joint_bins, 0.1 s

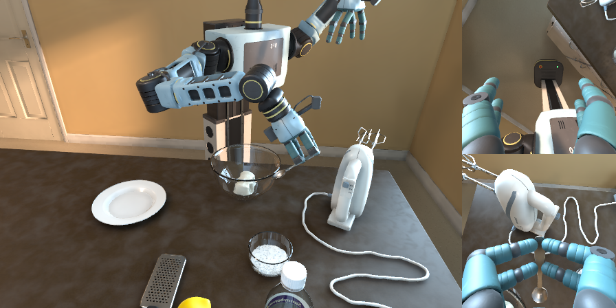R joints 70 66 -58 96 -88 67 -112, 584 -281 174, 47 40 -79, 72 -69 8, 4, tips 19 -9 108, 19 11 109, -19 11 109, -19 -9 109. L joints 155 39 -114 103 -38 101 -32, 348 145 378, 0 0 -100, 0 -100 0, 112, tips 19 66 131, 19 -66 131, -19 -66 131, -19 66 131. Torso joints 727. Camera 960 -817 541, -69 54 -49, 62 79 0

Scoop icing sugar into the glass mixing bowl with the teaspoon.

121 127 133 113 141 117 107 0 128 128 128 128 128 128 128 128 128 128 128 128 128 128 128 128 128 128 128 255 128 128 128 128 128 128 128 128 128 128 128 128 128
